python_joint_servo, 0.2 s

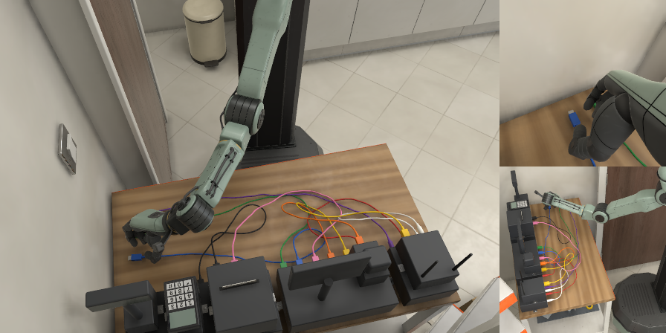R joints 24 50 51 -44 -91 115, 694 -450 33, 31 -31 -90, -70 -71 0, 19, tips 22 29 129, 23 83 131, 8 52 89, -13 48 80. Torso joints 573. Base. Camera 1149 -178 1108, -55 4 -84, 9 100 -2
arm.servo_j([0.423, 0.866, 0.894, -0.760, -1.587, 2.001])
arm.gripper.move(0.019)
arm.move_thumb(0.022, 0.029, 0.129)
arm.move_index(0.023, 0.083, 0.131)
arm.move_middle(0.008, 0.052, 0.089)
arm.move_ring(-0.013, 0.048, 0.080)
torso.move(0.573)
base.move(0.000, 0.000, 0.000)

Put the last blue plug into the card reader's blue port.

arm.servo_j([0.420, 0.895, 0.811, -0.768, -1.574, 2.085])
arm.move_thumb(0.022, 0.030, 0.129)
arm.move_ring(-0.013, 0.049, 0.080)
